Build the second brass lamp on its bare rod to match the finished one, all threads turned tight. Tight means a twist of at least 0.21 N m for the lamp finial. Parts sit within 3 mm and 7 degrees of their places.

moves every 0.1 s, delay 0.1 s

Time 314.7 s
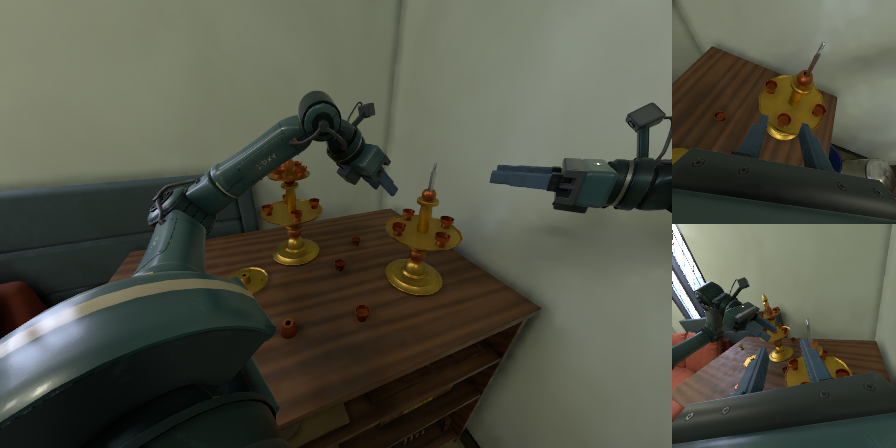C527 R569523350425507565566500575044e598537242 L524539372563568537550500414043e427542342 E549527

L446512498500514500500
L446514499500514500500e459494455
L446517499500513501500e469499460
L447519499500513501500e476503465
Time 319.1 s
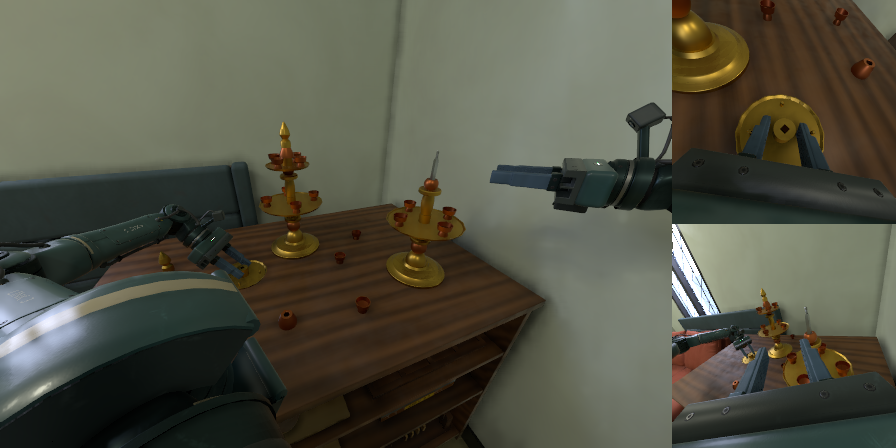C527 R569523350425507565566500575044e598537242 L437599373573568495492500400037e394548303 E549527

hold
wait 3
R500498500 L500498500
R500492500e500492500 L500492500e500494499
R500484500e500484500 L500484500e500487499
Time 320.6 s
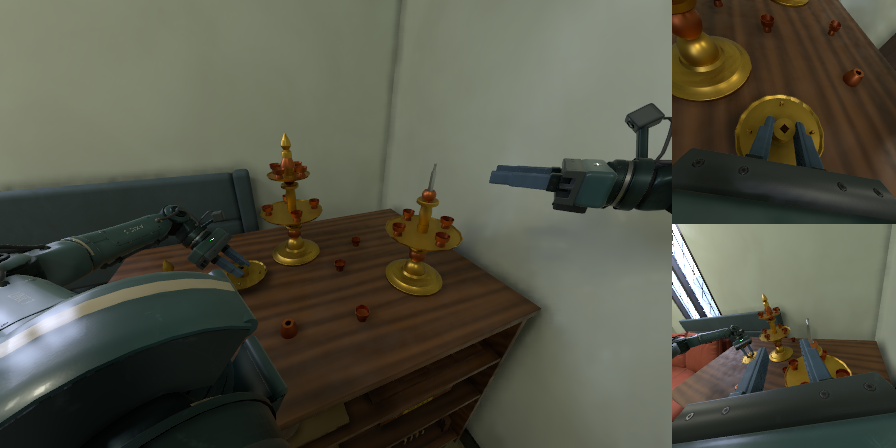C527 R569523350425507565566500575044e598537242 L437599373573568494493500400027e394549303 E549527

L501486499
L505474497
L510465495
L520461491500498499500
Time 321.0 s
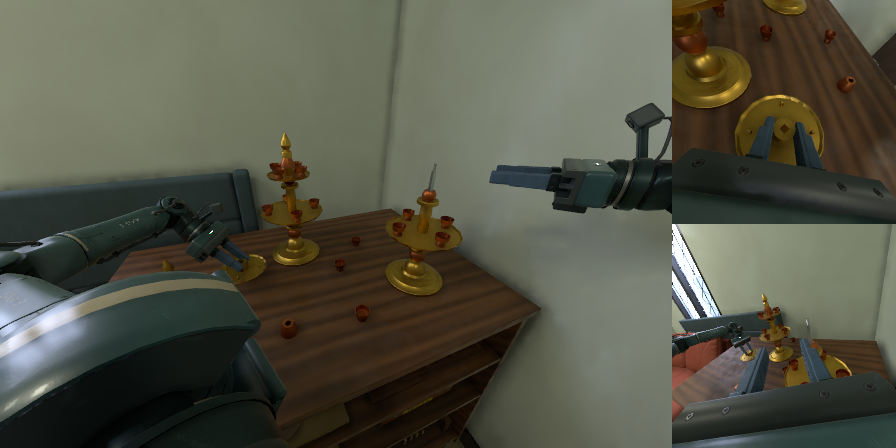C527 R569523350425507565566500575044e598537242 L439591372573568495493500400027e393548302 E549527

L530462486500497499500
L535462483500497499500
L537462483500497500500e497495492
L537463484500497499500e498497496
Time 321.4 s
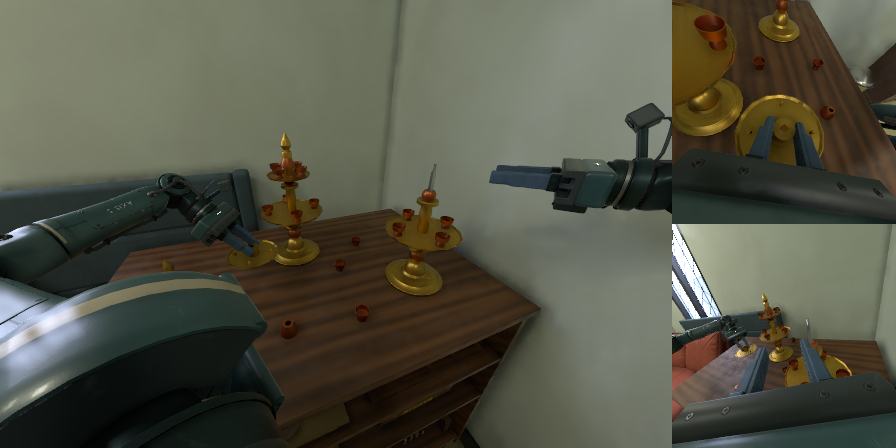C527 R569523350425507565566500576044e598537242 L451575367573568498497500400027e392544297 E549527

L537462483500497499500
L537462483500497499500
L537463482500497499500
L538463482500497499500
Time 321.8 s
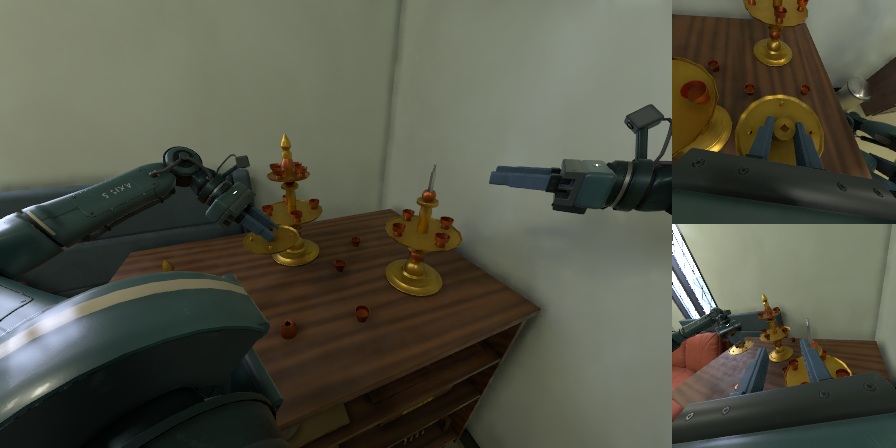C527 R569524350425507565566500575044e598538242 L467560360573568501502500400027e391542296 E549527

L537463484500497499500
L538463486500497499500
L540464488499495499500e511494527
L542465492499494499500
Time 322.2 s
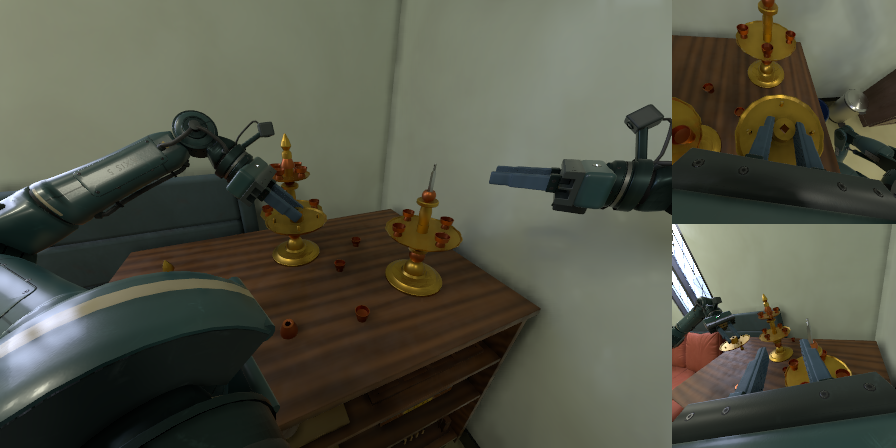C527 R569524350425507565566500575044e598538242 L483545353573568505507500400027e393538302 E549527

L543467496500492499500
L544469501500491499500
L545471504500490499500
L543475509499489499500
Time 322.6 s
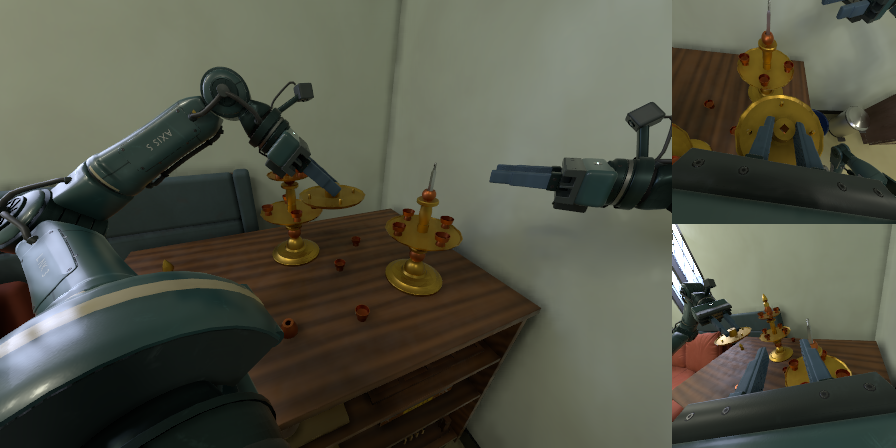C527 R569523350425507565566500575044e598537242 L502531352571569514519500402027e403535319 E549527

L539479512499488498500e567525557
Re500499499 L540481516499487498500e570514546
L543481519500486499500
L547482523500485500500
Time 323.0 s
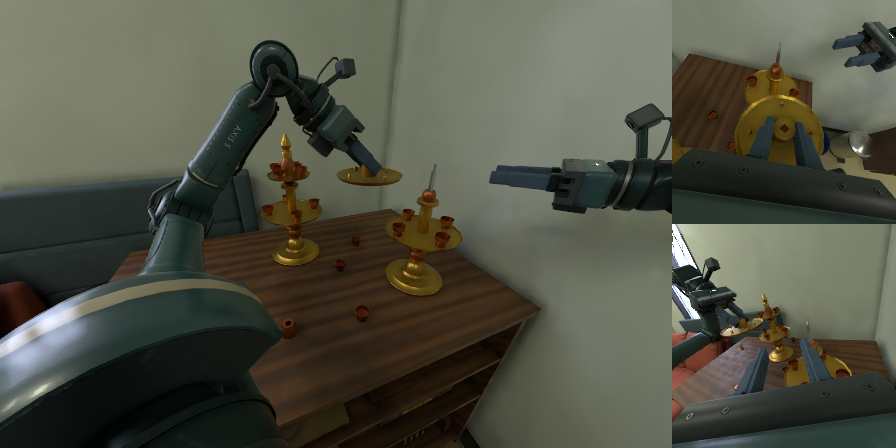C527 R569523350425507565566500575044e598537242 L519522359568568526537499407027e430543344 E549527

L546485525500484500500
L545485527501483500500
R500500499 L544486528501483500500
L542487527501484500500
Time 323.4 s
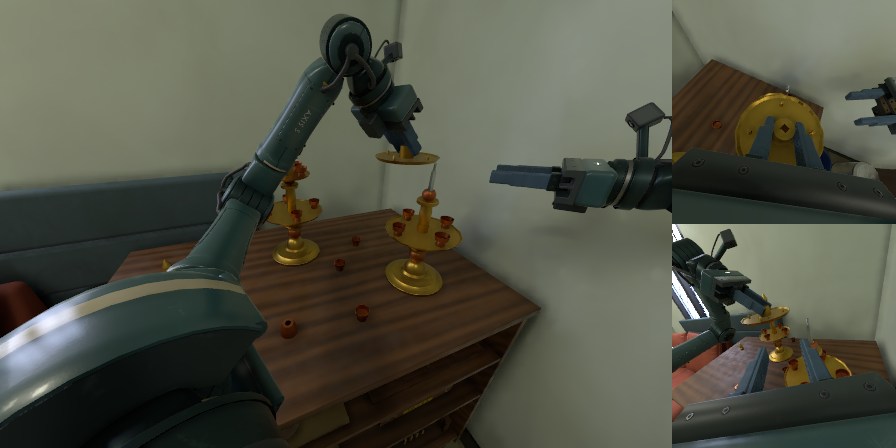C527 R569523350425507565566500575044e598537242 L536517368561568540555499416027e457539352 E549527

L538488524501485501500
L531491520501488500500
L524497515501491500500
L515502511501494500500
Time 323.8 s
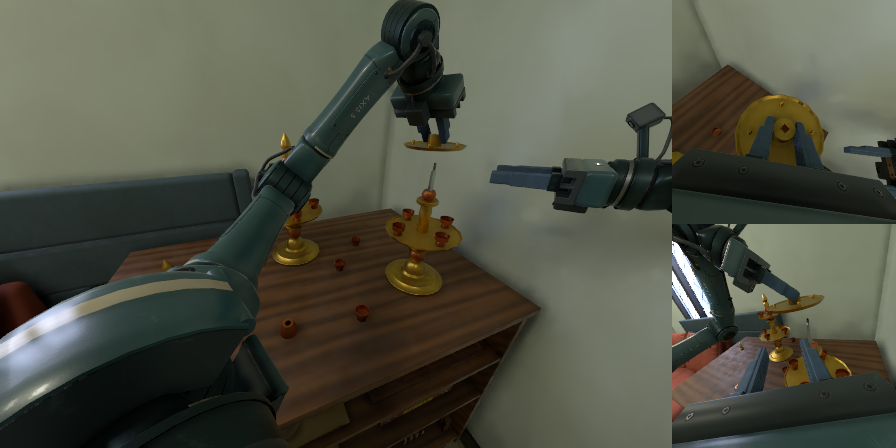C527 R569523350425507565566500575044e598537242 L553512379550569553573499431027e476531351 E549527

L506505506
L501505502
hold
hold
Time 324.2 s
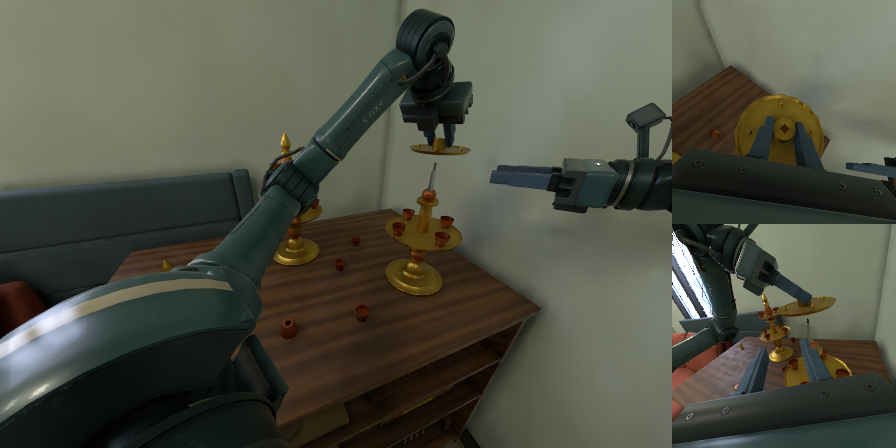C527 R569523350425507565566500575044e598537242 L557514382548568555575500434027e479531350 E549527

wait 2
L499504500500499500500
L499509500
L500511501
L500511500
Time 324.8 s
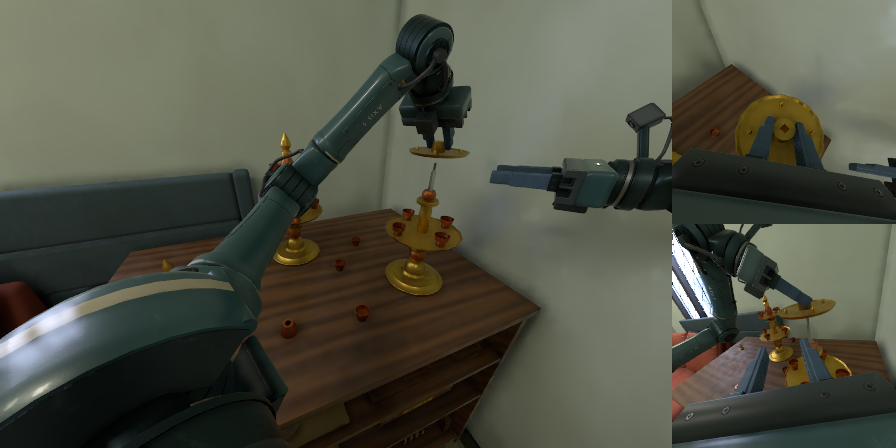C527 R569523350425507565566500575044e598537242 L556516382548568555576500435027e478533351 E549527

L499509499
L499508500
L500508500
L500508499
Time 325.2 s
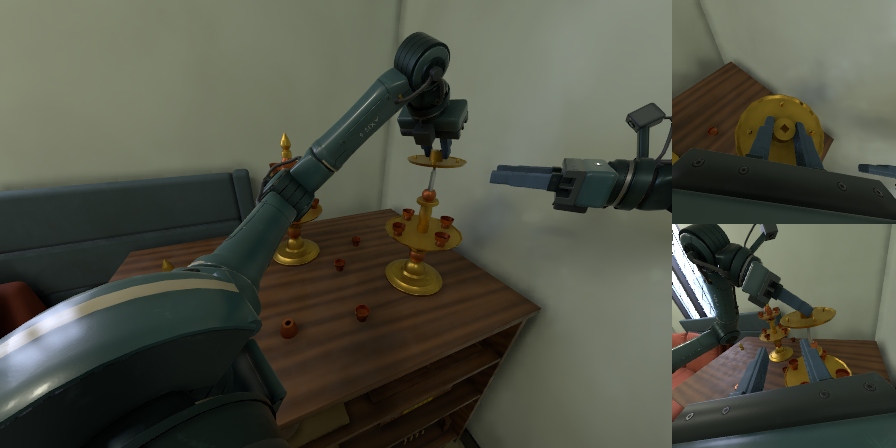C527 R569523350425507565566500575044e598537242 L556521382548569555576500435027e476536351 E549527

L500508499
L500508499
L499508500
L499509500
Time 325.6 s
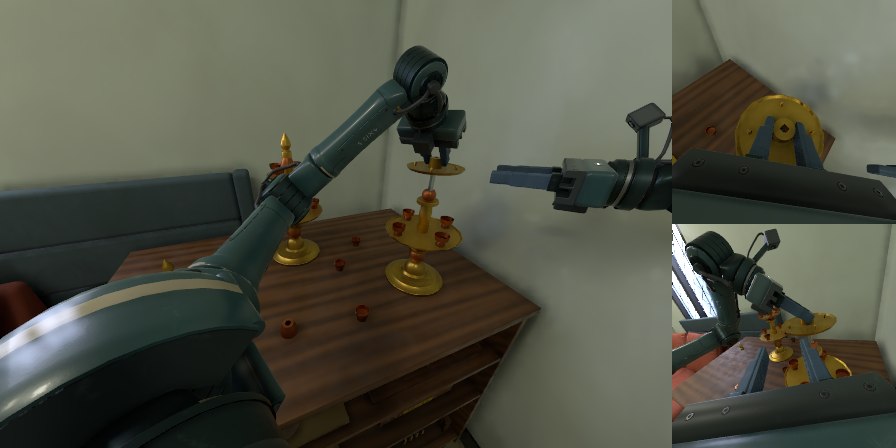C527 R569523350425507565566500575044e598537242 L556525382548569555576500435027e475538352 E549527

L500512499
L500516499
L500518499
L499516499
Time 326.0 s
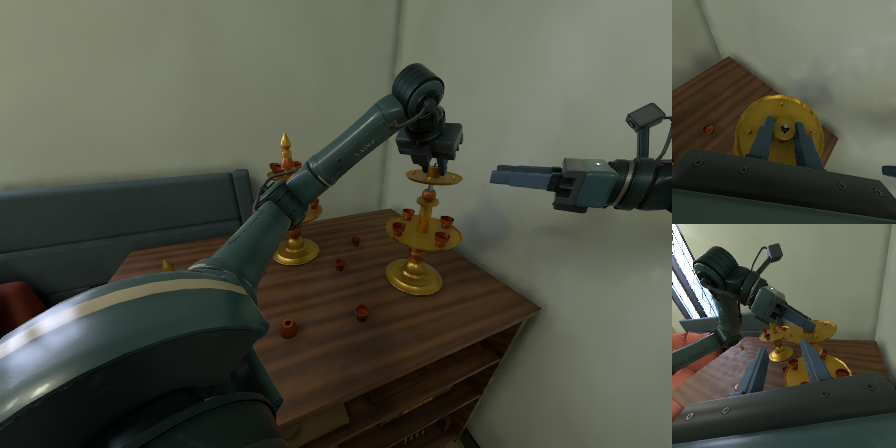C527 R569523350425507565566500575044e598537242 L557531382548569555576500435027e473541352 E549527

L499513499
L499509499
hold
L499500499
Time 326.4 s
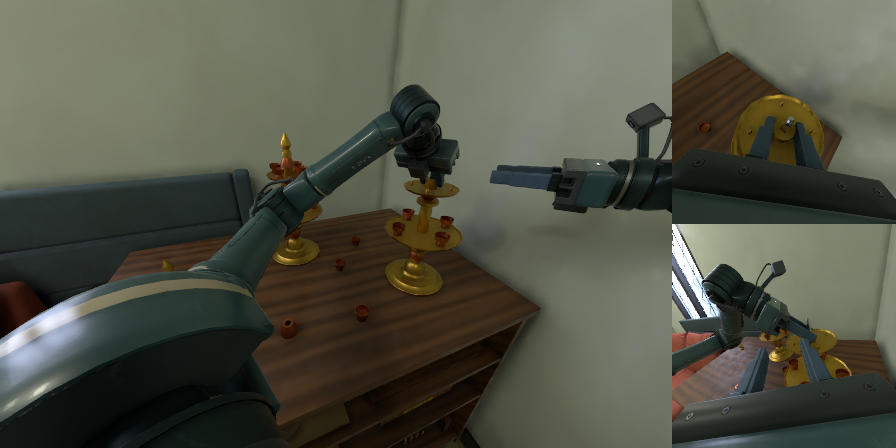C527 R569523350425507565566500575044e598537242 L557537382548568555576500434027e471544352 E549527

hold
hold
L500500499500500500512
L500499499
L498495498
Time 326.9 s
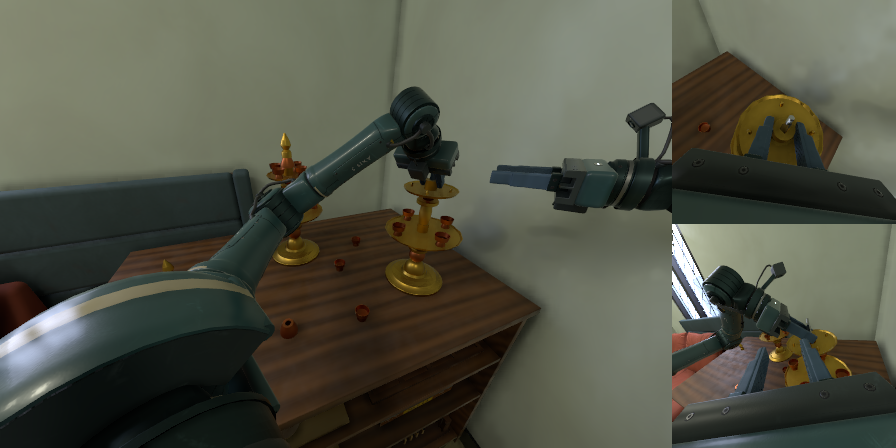C527 R569523350425507565566500575044e598537242 L557537382548568555576500434033e471545352 E549527

L496491496
L493485491
L487482487
L478483484499498501500
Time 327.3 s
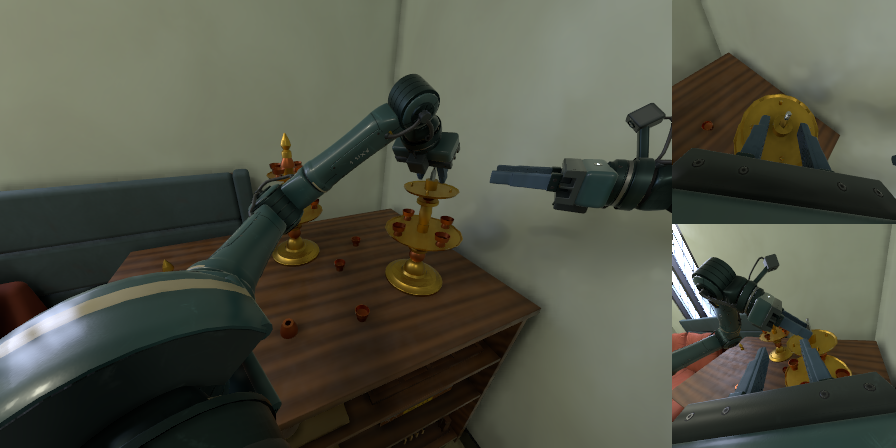C527 R569523350425507565566500575044e598537242 L554532379548568555576500434039e471543352 E549527

L469488485498495501500
L462501498497491502500
L459514514495487504510
L461520521494485504500e472500498
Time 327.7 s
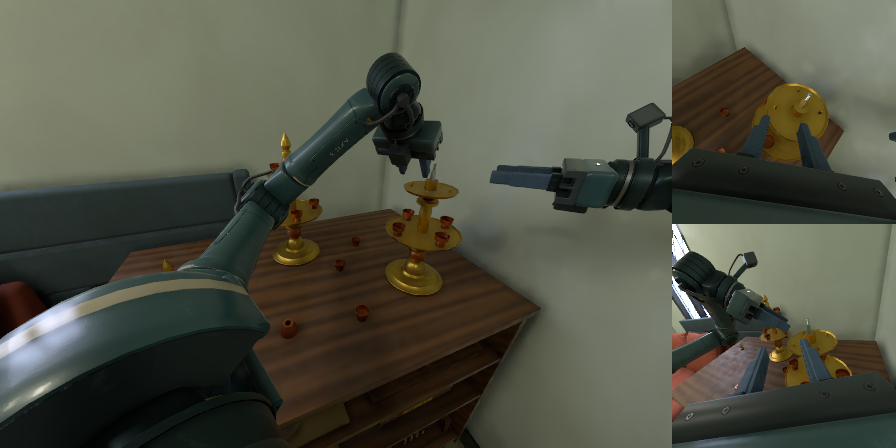C527 R569523350425507565566500575044e598537242 L540530376541571558582500442039e464541353 E549527

L464521522495485503500e473498497
L464523524495485503500e473501496
L465528527494485503500e478507497
L469533530494485503500e480509497
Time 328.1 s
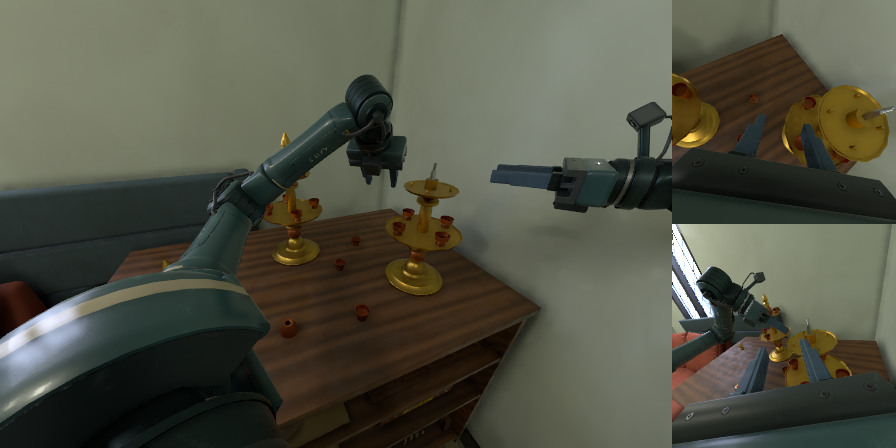C527 R569523350425507565566500575044e598537242 L527538384527576559591500459049e452541351 E549527

L475536530495487502500
L482539531496489501500
L489542531497492501500
L497542530498494501500
